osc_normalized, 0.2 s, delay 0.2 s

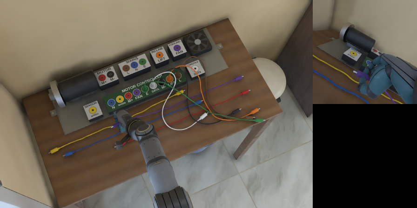R 612 25 57, 12 32 -94, 99 -7 11, 1, tips 14 28 90, 15 48 91, 5 36 54. Base. Camera 153 65 1424, 32 -14 -94, -41 -91 -1

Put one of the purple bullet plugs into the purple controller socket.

[-0.015, -0.079, 0.138, -0.219, -0.054, -0.056, 1.00, 0.000, 0.000, 0.000, 0.000, 0.000, 0.000, 0.000, 0.006, -0.005, 0.000, 0.000, 0.000]
